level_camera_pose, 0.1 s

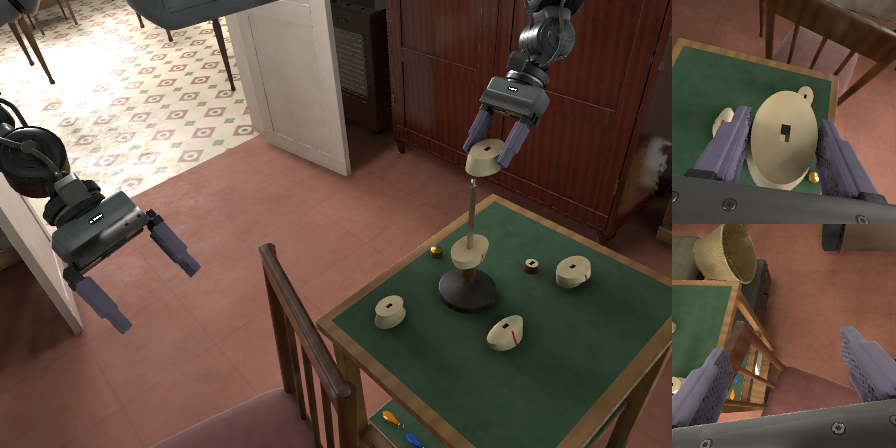R -269 430 424, 59 68 -43, -59 0 -81, 94. L 200 499 759, -54 68 -50, -68 0 73, 57. Base. Camera 820, -8 63 77, 99 12 0
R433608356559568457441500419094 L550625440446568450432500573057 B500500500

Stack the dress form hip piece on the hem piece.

L546625435447568450432500573044
